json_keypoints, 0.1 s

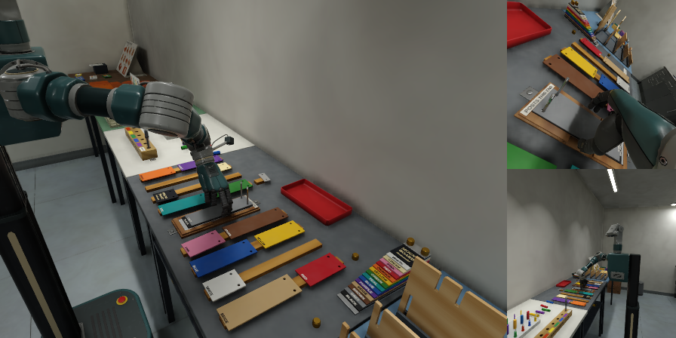R 457 -296 38, 0 -1 -100, -1 -100 1, 62, tips 15 8 125, 24 85 126, 6 86 126, -9 40 65, -21 39 59. Base. Camera 119 -1028 598, 47 75 -47, 85 -53 0
{"arm": {"points": [456.8, -294.6, 157.9, 456.9, -255.0, 37.4, 456.3, -336.9, 38.4], "thumb": [14.7, 8.4, 124.5], "index": [23.7, 84.9, 125.6], "middle": [6.3, 85.8, 125.7], "ring": [-9.4, 40.4, 65.5], "little": [-20.9, 39.3, 59.1]}, "base": [0.0, 0.0, 0.000]}

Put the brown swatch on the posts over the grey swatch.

{"arm": {"points": [471.5, -318.7, 175.0, 471.6, -278.7, 54.5, 471.0, -361.1, 55.4], "thumb": [14.8, 8.5, 124.5], "index": [23.6, 84.9, 125.6], "middle": [6.3, 86.0, 125.7], "little": [-21.5, 39.4, 58.6]}}
